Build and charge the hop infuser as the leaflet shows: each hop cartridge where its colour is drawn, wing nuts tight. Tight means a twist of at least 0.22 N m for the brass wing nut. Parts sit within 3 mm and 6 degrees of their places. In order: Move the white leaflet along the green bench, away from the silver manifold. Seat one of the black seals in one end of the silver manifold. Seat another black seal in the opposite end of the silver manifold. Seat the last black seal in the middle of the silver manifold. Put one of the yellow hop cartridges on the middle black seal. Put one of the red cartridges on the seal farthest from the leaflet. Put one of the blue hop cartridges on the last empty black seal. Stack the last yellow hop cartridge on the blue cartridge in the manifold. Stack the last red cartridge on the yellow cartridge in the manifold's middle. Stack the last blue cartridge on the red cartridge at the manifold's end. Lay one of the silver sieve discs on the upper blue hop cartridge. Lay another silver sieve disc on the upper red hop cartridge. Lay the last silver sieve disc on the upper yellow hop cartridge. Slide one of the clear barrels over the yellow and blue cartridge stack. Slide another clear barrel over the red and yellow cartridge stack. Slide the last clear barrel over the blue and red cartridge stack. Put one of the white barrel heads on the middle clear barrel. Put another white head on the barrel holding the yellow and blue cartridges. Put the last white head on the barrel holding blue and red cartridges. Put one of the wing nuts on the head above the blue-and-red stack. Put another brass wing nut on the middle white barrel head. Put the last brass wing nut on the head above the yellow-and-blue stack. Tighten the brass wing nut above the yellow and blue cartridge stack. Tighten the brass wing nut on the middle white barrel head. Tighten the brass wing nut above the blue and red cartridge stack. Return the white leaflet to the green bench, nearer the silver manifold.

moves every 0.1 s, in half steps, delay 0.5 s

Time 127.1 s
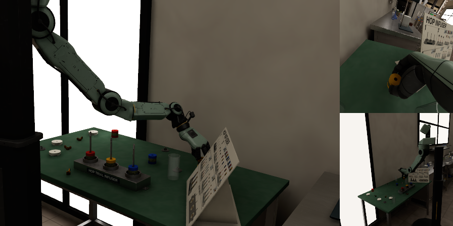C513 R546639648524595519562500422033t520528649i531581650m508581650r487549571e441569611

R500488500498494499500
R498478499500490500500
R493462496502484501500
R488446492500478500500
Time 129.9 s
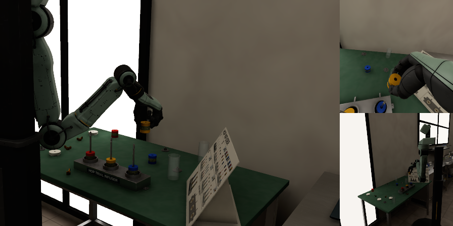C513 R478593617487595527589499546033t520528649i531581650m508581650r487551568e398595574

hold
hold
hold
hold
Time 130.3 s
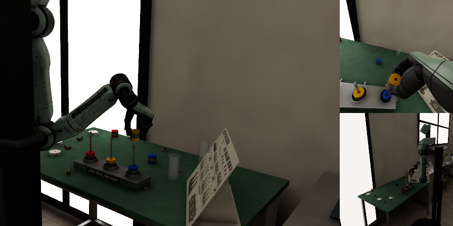C513 R470601613481595524579500562033t520528649i531581650m508581650r487551568e389596572

R500504500
R500510500499500497500
R500516500
R498520499
R500530500
R500542500
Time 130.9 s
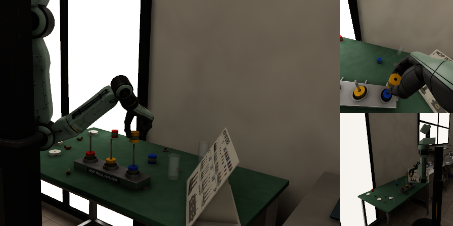C513 R470602613481595523578501562033t520528649i531581650m508581650r487551568e389596572

R500552500
R500558500
R500562500
R500560500
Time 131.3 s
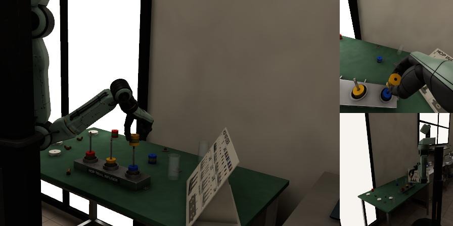C513 R470607613482596523578500562033t520528649i531581650m508581650r487551568e386596571

R500552500
R500540500
R498526499
R498514499
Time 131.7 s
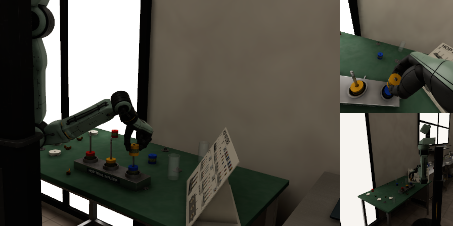C513 R470618613481595523578500562033t520528649i531581650m508581650r487551568e381596571

hold
hold
Rt501514497i499493498m499494498r500500499
R502498501t500505499i500498499m500498499r500500499
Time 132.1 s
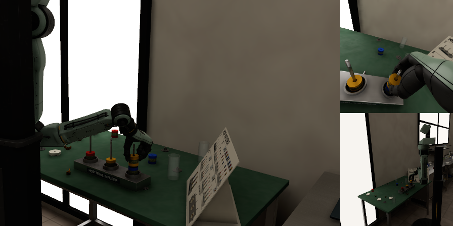C513 R470628613481595523578500562033t520528649i531581650m508581650r487551568e377596571

Rt500499500i500501500m500501500r500500501
R500496500r500500501
R500486500t500499500i500501500m500501500
R500472500i500501500m500501500
R500454500t500497500i500503500m500503500
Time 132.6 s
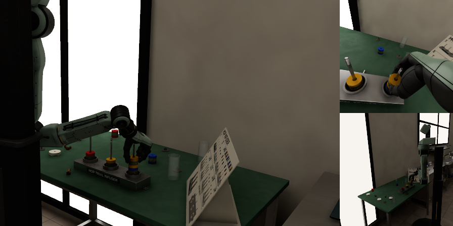C513 R470630613482596523578500562034t520528649i531581650m508581650r487551568e376596571

R498440503t500494500i500508500m500507500r500499503
R494448517502502501500t500491500i500510500m500510500r500499506
R489462536502504501500t500490500i499511500m500511500r500497508
R481474564502506501500t500490500i499511500m500511500r500499506
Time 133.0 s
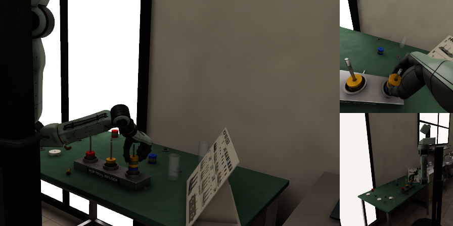C513 R470628613482596523578500562037t520526649i531582650m508582650r487551568e377596571

R474482585502506501500t500491500i500509500m500509500r500499505
R471488593502508501500t500495500m500506500
R471490593502508501500t500498500
R471492593503508499500i500501500r500500501
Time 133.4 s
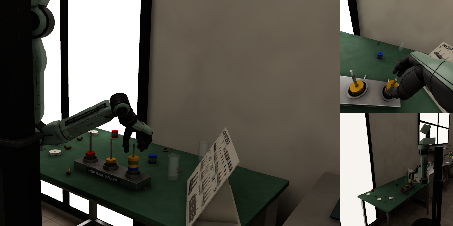C513 R469617615482596524579500562050t520521649i531590650m508589650r487550571e379596571

R473494594503510499500
R471498598503510502500
R469500601504508500500
R467500603503508499500
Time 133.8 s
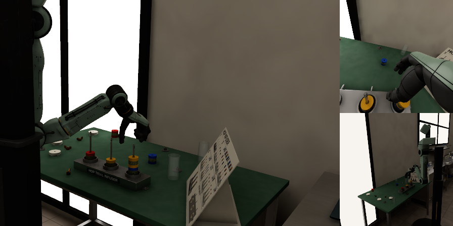C513 R464612634483595525582500557073t519510649i531602650m508602650r487549579e380596569

R469502604503510502500
R469504604503510502500
R469504604503510499500
R467504603503510499500
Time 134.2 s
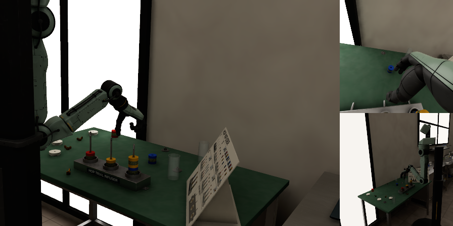C513 R458611653484595526586500551074t519509649i531602650m508602650r487549580e383596570

R467508603504508500500
R469510601503508499500
R469512601502510501500
R470514602503510502500
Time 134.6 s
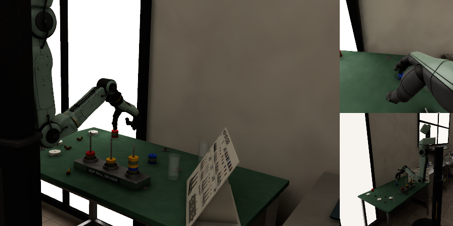C513 R451612676485595529589501545074t519509649i531602650m508602650r487549580e389596579

R470518602503510499500
R471524593503508499500
R474530585503508499500
R482532562502508501500
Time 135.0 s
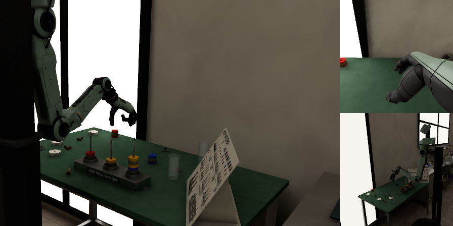C513 R444613699488594531592500538074t519509649i531602650m508602650r487549580e393593592

R490530534
R497522512
hold
hold
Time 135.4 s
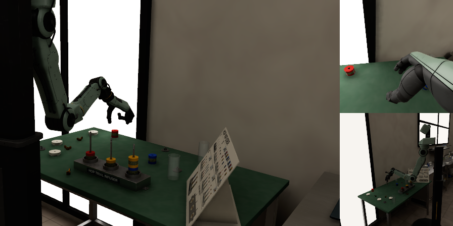C513 R438618721489594533595500531074t519509649i531602650m508602650r487549580e394588609

hold
hold
R502502501
hold
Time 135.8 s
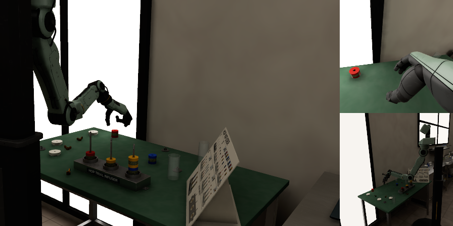C513 R435624731490594534596500528074t519509649i531602650m508602650r487549580e394585616

hold
hold
B504500500
B514500500
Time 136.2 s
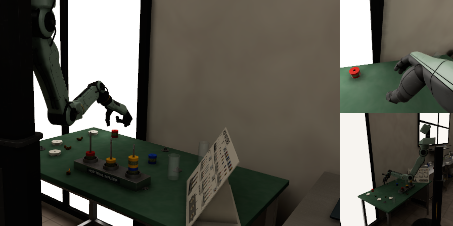C513 R435624731490594534596500528074t519509649i531602650m508602650r487549580e394585616

B527500499
B539500499
B546500499
B546500499
B541500499
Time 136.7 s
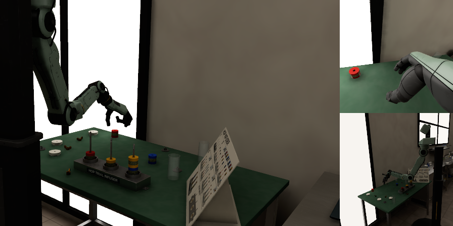C513 R435624731490593534596500528074t519509649i531602650m508602650r487549580e394585616

B532500500
B519500500
hold
R499496494
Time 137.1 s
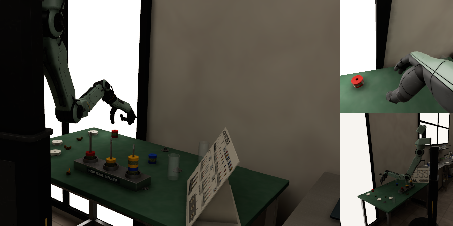C513 R440624746490593534596500528074t519509649i531602650m508602650r487549580e399585631

hold
hold
hold
R492504512
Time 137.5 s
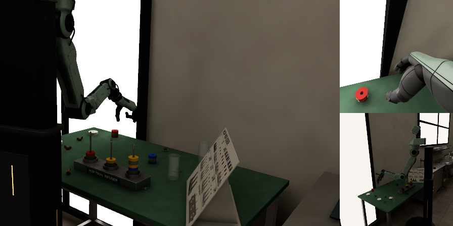C513 R444625760490594534596500528074t519509649i531602650m508602650r487549580e403585645

R479504518500502500500
R462510533502506501500
R449518550503510499500
R440528564503510499500
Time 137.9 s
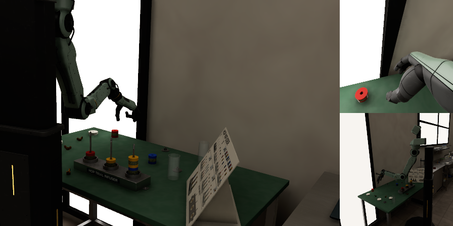C513 R444624759490593534596500528074t519509649i531602650m508602650r487549580e403585645

R439536565502510501500
R450544551502510501500
R464548538503510499500
R478546524
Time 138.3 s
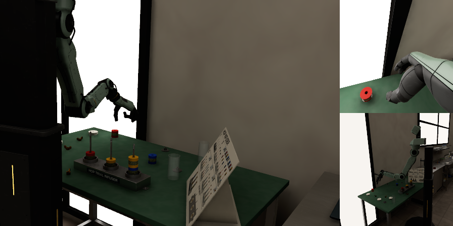C513 R440625764490593535597500526074t519509649i531602650m508602650r487549580e401584648

R492534509500502500500
R498522499
hold
hold
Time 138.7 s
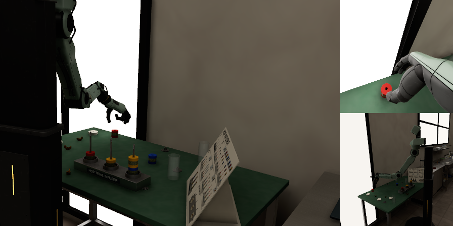C513 R426635778494593537599500517074t519509649i531602650m508602650r487549580e395574664

hold
hold
R502514501t500502500i500499500m500498500
R502526501502502501500t500506500i500495500m500494500
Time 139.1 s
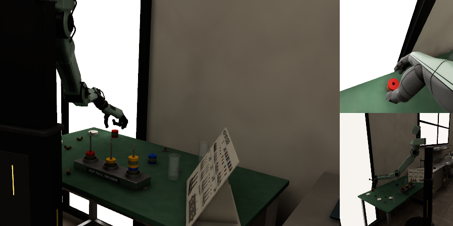C513 R424641780495593537599500515074t519509649i531602650m508602650r487549580e395572667

R502532501t500509500i500492500m500491500
R502530501t500511500i500489500m500489500
R500522500t500511500i500489500m500489500
R500512500t500510500i500489500m500489500
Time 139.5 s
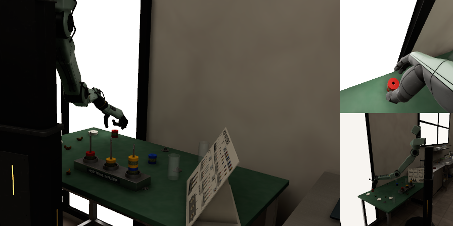C513 R424641780495593537599500515074t519509649i531602650m508602650r487549580e395572666

R500506500t500509500i500489500m500489500
Rt500510500i500494500m500494500
Rt500498500i500494500m500499500
Rt500505498i499497499m500496498r500500499
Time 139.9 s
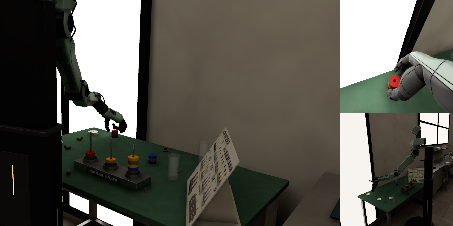C513 R425648781494593538599500514057t520518649i531594650m508593650r487549580e395569669

Rt500511497i499494498m499493497r500500496
R500498500t501514497i499496498
R500490500i499495499m500493498r500500496
R498480499r500500497
